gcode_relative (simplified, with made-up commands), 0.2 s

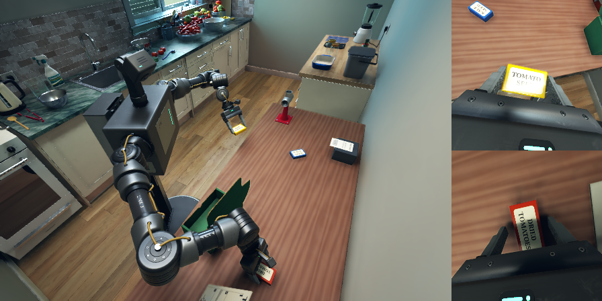R 553 -505 31, 33 -18 -93, -49 -87 0, 83. L 469 189 147, 44 -52 -73, -77 -64 0, 81. Base. Camera 461 -764 883, -6 72 -69, 100 4 -4

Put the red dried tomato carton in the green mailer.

T1 G91 G1 X-0.3 Y0.2 Z-7.1
T2 G91 G1 X0.0 Y0.0 Z0.0 A0.0 B0.0 C0.0 S79.0
